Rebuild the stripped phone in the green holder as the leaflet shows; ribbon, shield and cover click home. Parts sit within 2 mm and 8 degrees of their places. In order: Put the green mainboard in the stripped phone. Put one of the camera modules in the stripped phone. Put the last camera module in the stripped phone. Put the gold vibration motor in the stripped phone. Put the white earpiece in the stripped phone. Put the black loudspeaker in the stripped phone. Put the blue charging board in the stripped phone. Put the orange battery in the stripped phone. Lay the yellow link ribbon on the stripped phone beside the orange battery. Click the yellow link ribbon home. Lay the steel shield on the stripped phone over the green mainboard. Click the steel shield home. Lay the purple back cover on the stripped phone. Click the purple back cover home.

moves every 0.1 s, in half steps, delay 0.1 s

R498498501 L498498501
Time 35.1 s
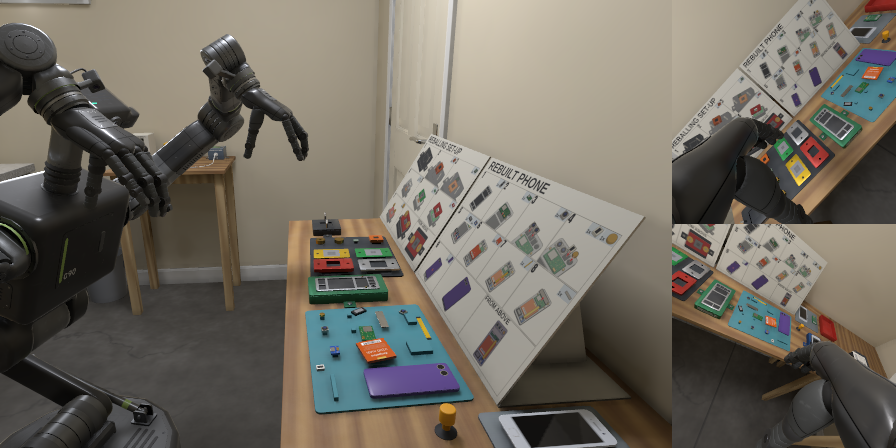C519 R425542401500600500599500483096t515488623i521606624m504606625r487607622l472604602e365536348 L468537480500600500401500517096t515512623i521394624m504394625r487393622l472396602e422524552

B503498502
B511493509
B523487518
B535480527
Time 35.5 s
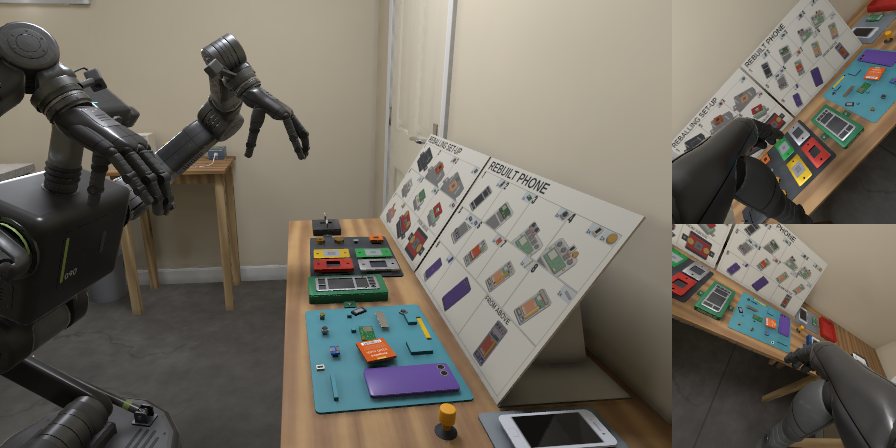C519 R428542401500600500599500485096t515488623i521606624m504606625r487607622l472604602e367536348 L470537481500600500401500515096t515512623i521394624m504394625r487393622l472396602e423524552

R505502497 B545475533
R504500498 L504500498 B553471539
B557468542
B559467544
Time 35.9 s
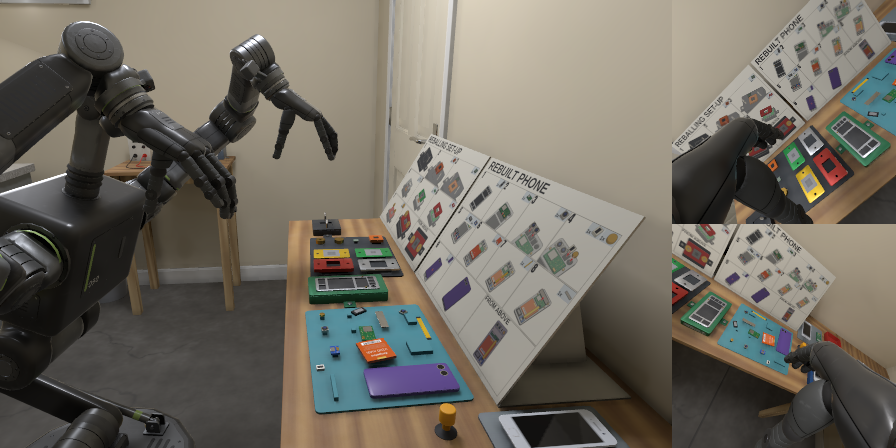C519 R457542397500600500600500496096t515488623i521606624m504606625r487607622l472604602e404536338 L489537482500600500400500504096t515512623i521394624m504394625r487393622l472396602e435525547

B558468544
B555470542
B549473537
B540478530
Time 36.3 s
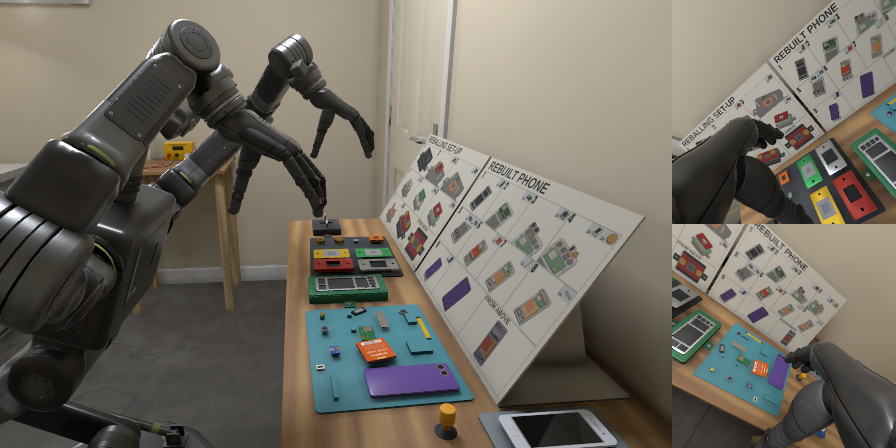C519 R483543397500600500600500507096t515488623i521606624m504606625r487607622l472604602e432536333 L507537485499600500400499493096t515512623i521394624m504394625r487393622l472396602e443524545

B530483523
B518490514
hold
hold
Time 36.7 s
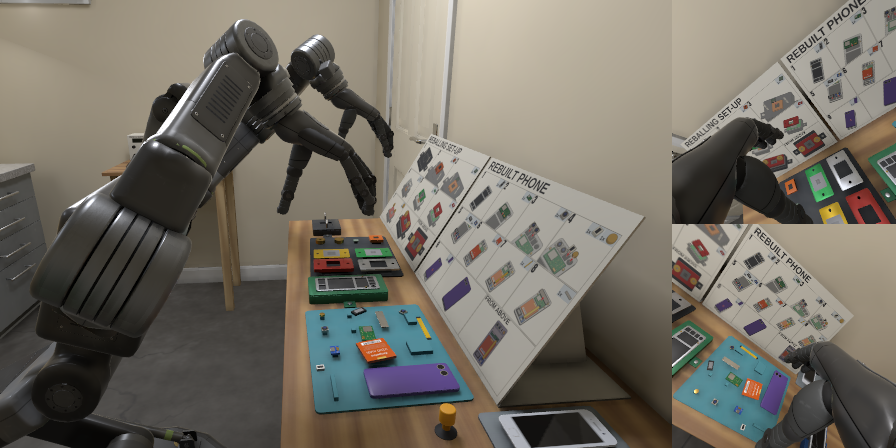C519 R497542399499600500599500513096t515488623i521606624m504606625r487607622l472604602e454536332 L516537488499600500401499487096t515512623i521394624m504394625r487393622l472396602e450524544

hold
hold
hold
hold
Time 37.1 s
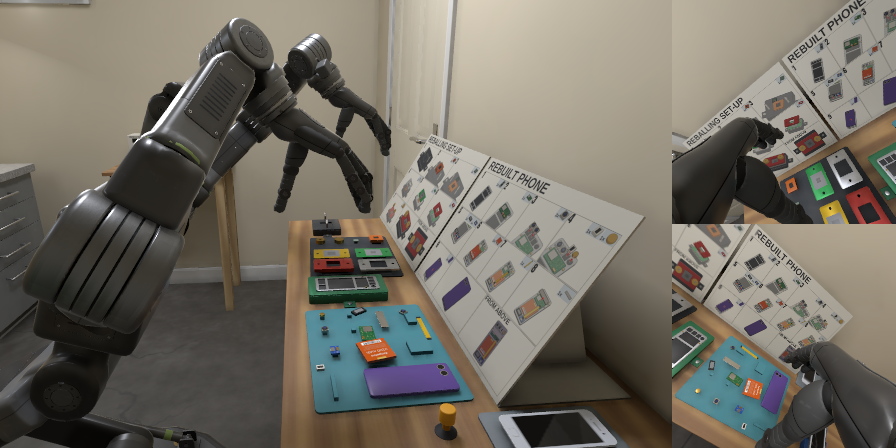C519 R496542399500600500599500513096t515488623i521606624m504606625r487607622l472604602e454536332 L515537488500600500401500487096t515512623i521394624m504394625r487393622l472396602e450524543

hold
hold
hold
hold
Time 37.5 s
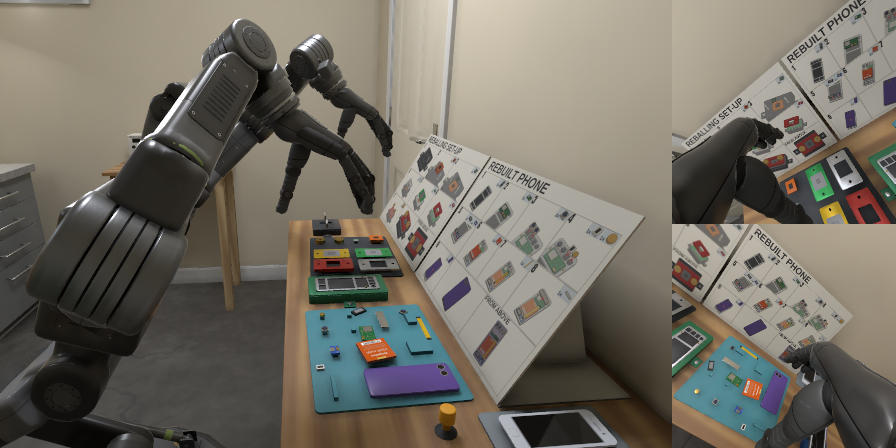C519 R497542399500600500599500513096t515488623i521606624m504606625r487607622l472604602e454536332 L515537488500600500401500487096t515512623i521394624m504394625r487393622l472396602e450524543

hold
Rm500497500
Ri498500500m500480498r500487501l500497502
Ri496500500m501453483r500460494l502476507
Ri495500500m502443459r502439468l506444494
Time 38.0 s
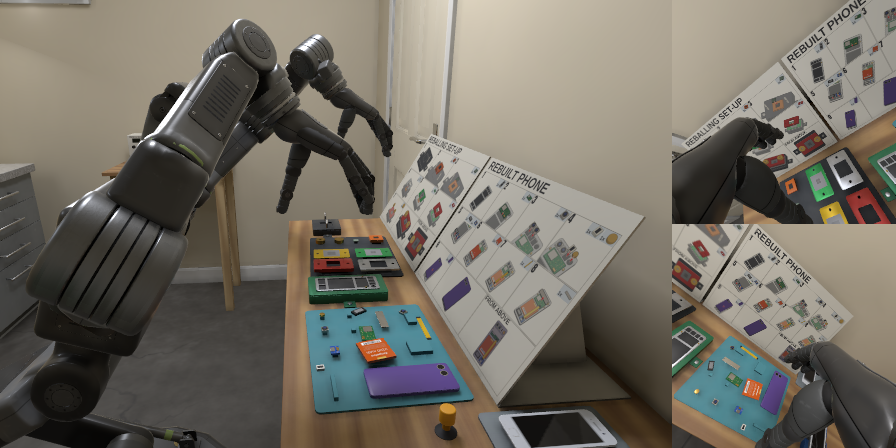C519 R497542399500600500599500513096t515488623i521606624m504601625r487604622l472604602e454536332 L515537488500600500401500487096t515512623i521394624m504394625r487393622l472396602e450524543

Ri496500500m502459454r503448451l507438465
Rm501483466r502474452l505460454
Rm501497485r501494472l502489463
Rl500500487
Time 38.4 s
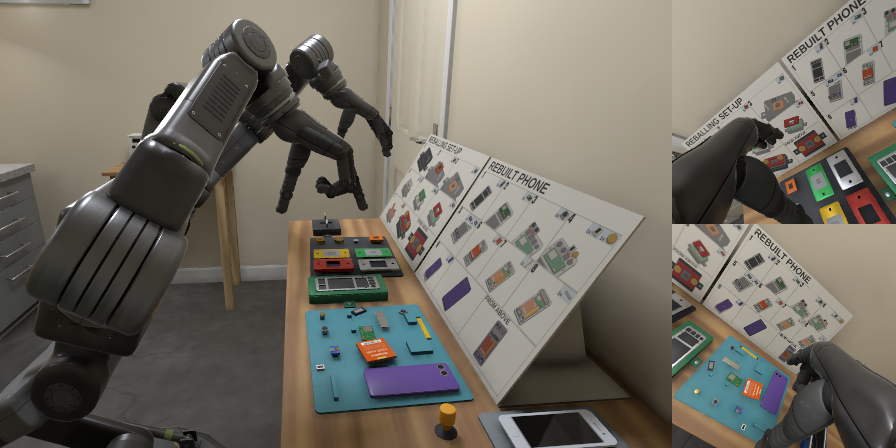C519 R497542399500600500599500513072t515488623i516605624m506544579r490540577l479538576e454536332 L515537488500600500401500487096t515512623i521394624m504394625r487393622l472396602e450524543

Rt500501500i500495501l500501494
R502508504t500506501i500489501 L490498508
R506522506t500512502i500484499 L481498519
R515544510t500514500i500486494 L463498536
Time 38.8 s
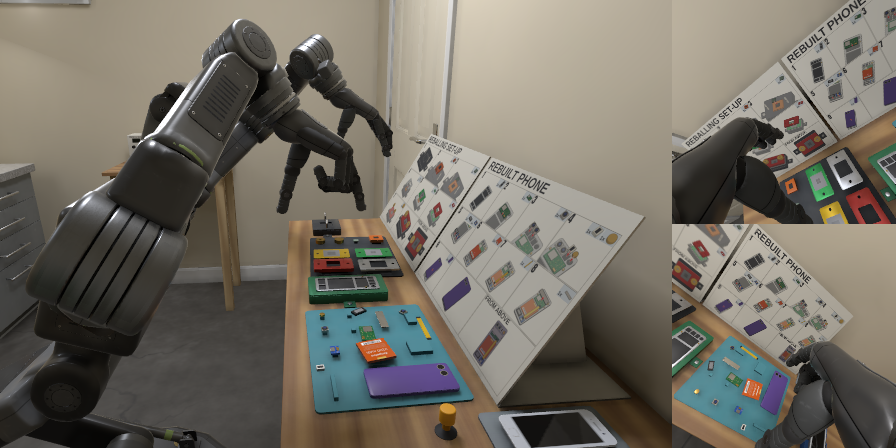C519 R497543399500600500599500513067t515490623i515600625m506544575r490540566l478539560e454536332 L515537488500600500401500487096t515512623i521394624m504394625r487393622l472396602e450524544

R522564515500502500500t500513495i500487486 L449496553
R530586518t500511491i501488484 L436496567
R534598520500502500500t500512484i501490489e514532492 L426498577
R537604521499502498500t501510486i501490495 L421498580
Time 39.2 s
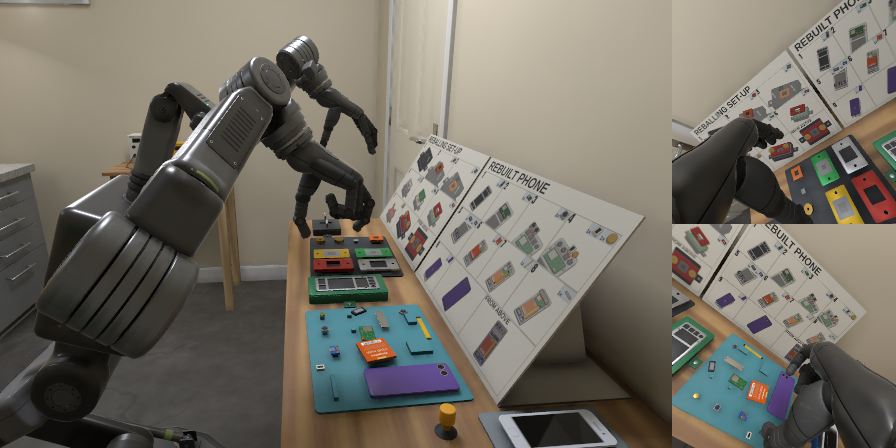C519 R501555402499600500599500512040t515507620i516580612m506544575r490540566l478539560e456541330 L506537497500600500401500487096t515512623i521394624m504394625r487393622l472396602e444527553

R537606521499504498500t501512490 L418498584e433528566
R536608519t501511496i500495500 L420498583e432530560
R535606518t500504500i500497500 L420498583e434534554
R531600515500502500500t500505499i502491497m500500498r500501498l501500499 L425496575e441534546
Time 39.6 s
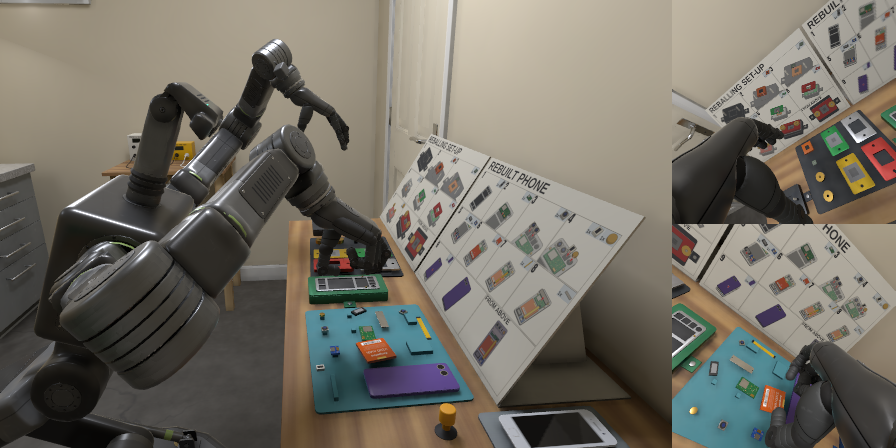C519 R509577406500600500600500510021t517521606i517570608m506544575r490540566l478539560e460548330 L490537514500600500401500487096t515512623i521394624m504394625r487393622l472396602e430533566

R526590513t500498500i500498500m500500499r500501500l501500500 L433498566
R515572507t500501500 L448498551
R506550503t500503499i500499500 L465498535
R500526500t501513496i502489495m500500498r500500498l500501498 L480498518
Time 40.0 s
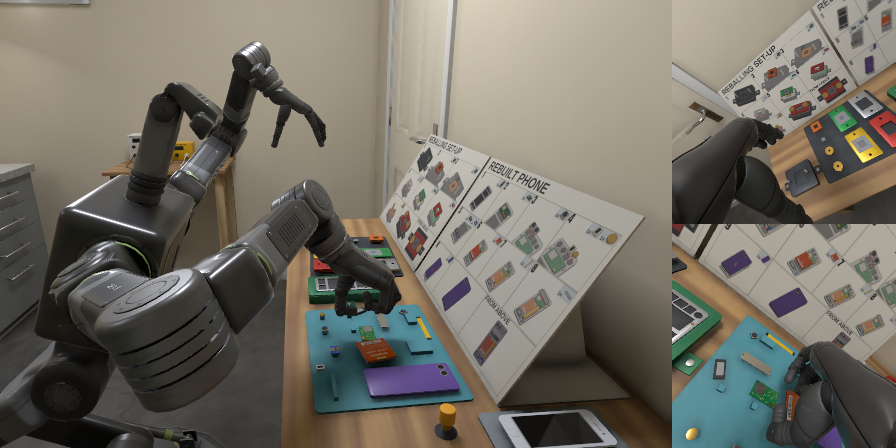C519 R514596409499600499600501509017t517523606i517566607m506544573r490541566l479539559e465554331 L476537527500600500401500487096t515512623i521394624m504394625r487393622l472396602e419540574

Rt501502500i500501500m500500501r500499500l500501500
Rl500500501
Rt500495502r500500501l500499501
hold
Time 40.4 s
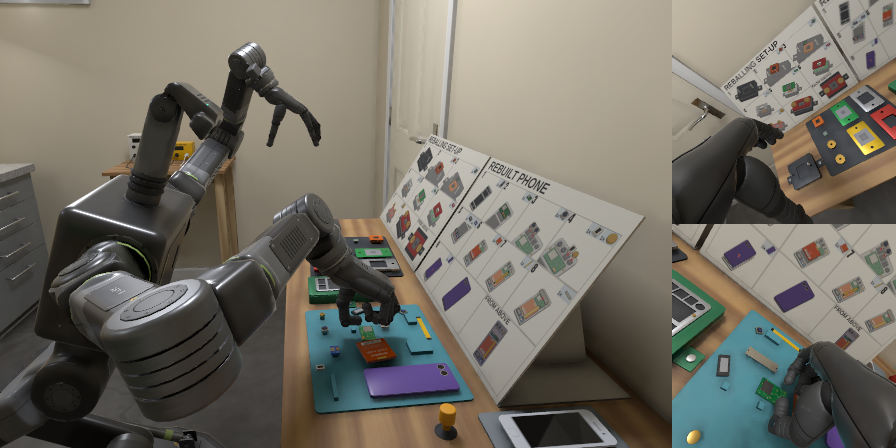C519 R515599409500600500600500509011t518528606i518565606m506544574r490540565l479540559e465556331 L474537529500600500401500488096t515512623i521394624m504394625r487393622l472396602e418541575

hold
hold
L496496497
R497496499 L496494497
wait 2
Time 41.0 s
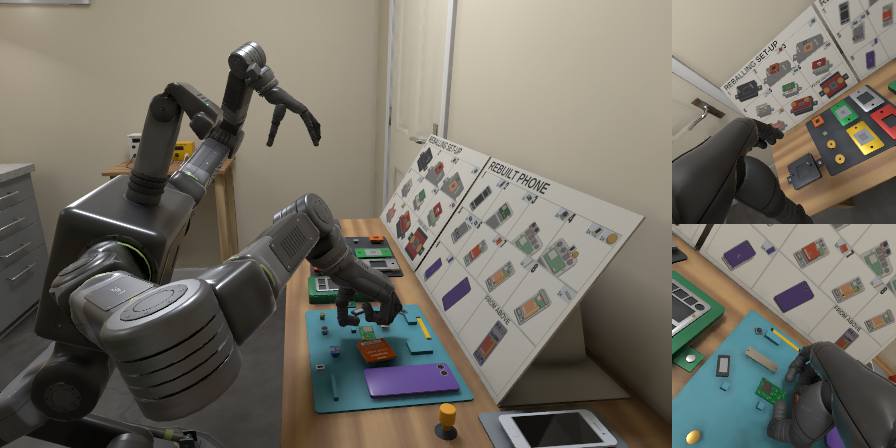C519 R515599409500600500600500509015t517526606i517567607m506544574r490540566l478539559e465556331 L474537529500600500401500487096t515512623i521394624m504394625r487393622l472396602e418541575

hold
R499500498
R499504498 L497498499
R501508497501502497500
R499508498
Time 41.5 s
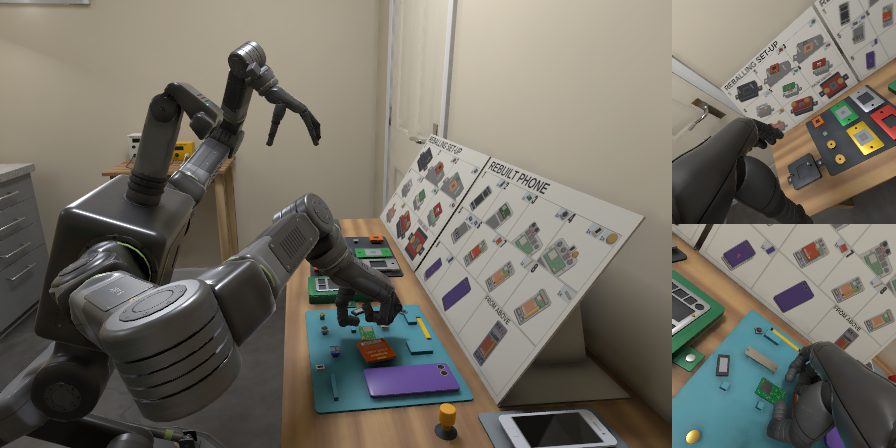C519 R515599409500600500600500509015t517526606i517567607m506544574r490540566l478539559e465556331 L474537529500600500401500487096t515512623i521394624m504394625r487393622l472396602e418541575

R499508498500500500500
R497508499
R497510499
R497510499
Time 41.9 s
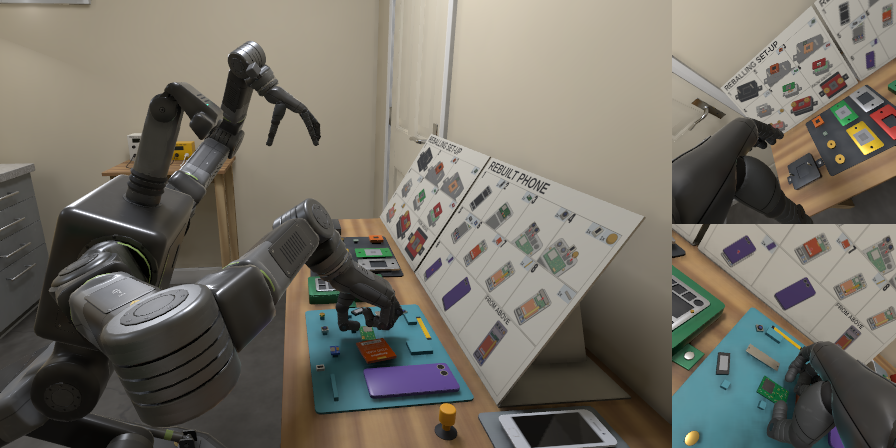C519 R515601408500600500600500509015t517526606i517567607m506544574r490540566l478539559e465557331 L474537529500600500401500487096t515512623i521394624m504394625r487393622l472396602e418541575

R500508500
R500506500
R498504501
R497502499
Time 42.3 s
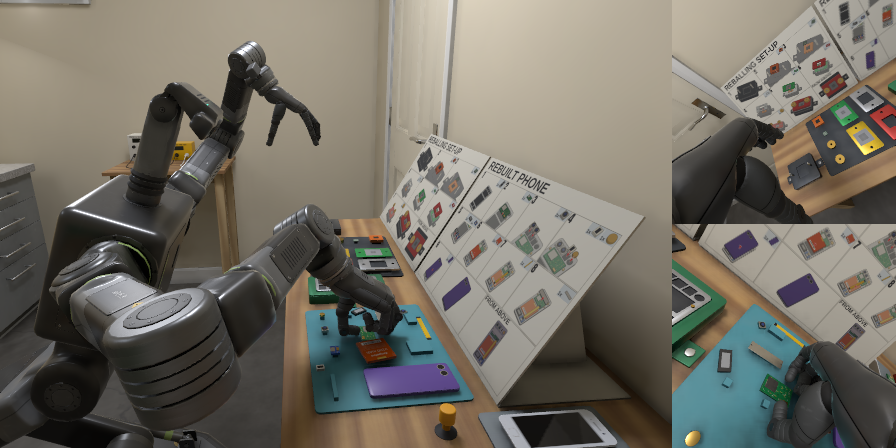C519 R515604408500600500600500509015t517526606i517567607m506544574r490540566l478539559e465558331 L474537529500600500401500487096t515512623i521394624m504394625r487393622l472396602e418541575

hold
hold
hold
R498500501t500505500i500496500
hold
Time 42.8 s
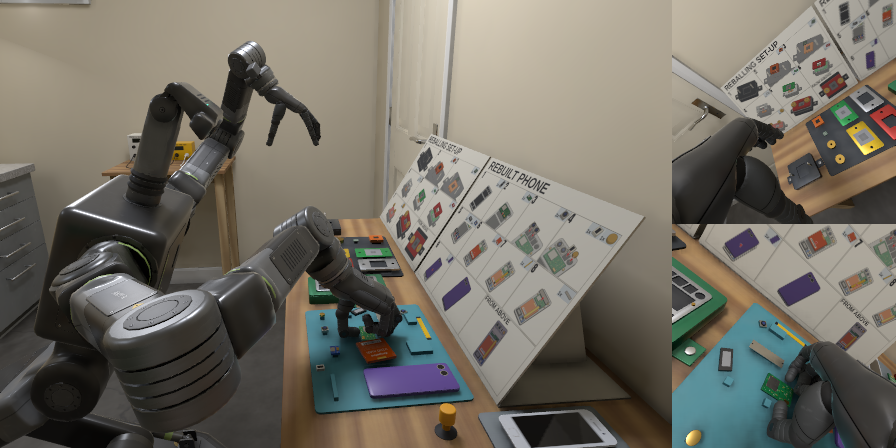C519 R515604408500600500600500509015t517526606i517567607m506544574r490540566l478539559e465558330 L474537529500600500401500487096t515512623i521394624m504394625r487393622l472396602e418541575

Ri500495500
Ri500495500
Rt500499499i500498499m500500499
Rt500502498i500497498m500500497r500500497l501501498
hold
